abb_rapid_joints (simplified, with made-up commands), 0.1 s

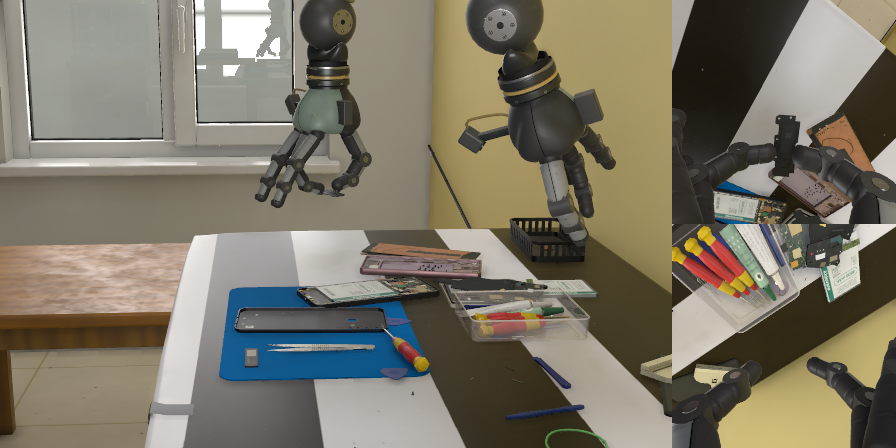R joints 85 34 -107 98 -57 -28 95, 615 -144 825, 43 3 -90, 51 81 28, 43, tips 0 -31 145, 23 98 134, 0 29 147, -23 103 129. L joints 87 46 -114 117 -67 -14 -3, 418 223 788, 1 0 -100, 95 32 1, 13, tips 0 16 128, 23 -91 138, 0 -14 131, -23 -91 138. Torso joints 725. Base. Camera 131 -1095 1051, 22 95 -22, 98 -22 0
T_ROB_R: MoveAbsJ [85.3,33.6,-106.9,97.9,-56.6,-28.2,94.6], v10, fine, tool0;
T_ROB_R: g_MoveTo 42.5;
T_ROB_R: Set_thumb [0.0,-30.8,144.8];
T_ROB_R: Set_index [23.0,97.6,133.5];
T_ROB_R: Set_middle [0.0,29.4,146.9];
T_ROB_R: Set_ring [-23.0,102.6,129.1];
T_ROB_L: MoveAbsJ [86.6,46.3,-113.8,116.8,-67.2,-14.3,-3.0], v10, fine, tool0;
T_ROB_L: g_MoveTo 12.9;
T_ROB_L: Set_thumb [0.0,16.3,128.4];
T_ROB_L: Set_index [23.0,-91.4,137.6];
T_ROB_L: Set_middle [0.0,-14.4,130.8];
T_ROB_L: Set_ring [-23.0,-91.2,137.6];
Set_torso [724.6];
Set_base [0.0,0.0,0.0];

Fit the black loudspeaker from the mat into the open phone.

T_ROB_R: MoveAbsJ [85.3,33.5,-106.9,97.8,-56.6,-28.2,94.5], v400, fine, tool0;
T_ROB_R: g_MoveTo 42.7;
T_ROB_R: Set_thumb [0.0,-30.9,145.2];
T_ROB_R: Set_index [23.0,101.7,129.4];
T_ROB_R: Set_middle [0.0,29.4,147.0];
T_ROB_R: Set_ring [-23.0,102.2,129.6];
T_ROB_L: MoveAbsJ [86.5,46.3,-113.8,116.8,-67.1,-14.3,-3.1], v300, fine, tool0;
T_ROB_L: g_MoveTo 0.0;
T_ROB_L: Set_thumb [0.0,14.9,127.7];
T_ROB_L: Set_index [23.0,-91.6,137.2];
T_ROB_L: Set_middle [0.0,-12.2,129.7];
T_ROB_L: Set_ring [-23.0,-90.9,137.8];
Set_base [-0.2,-1.0,-5.3];
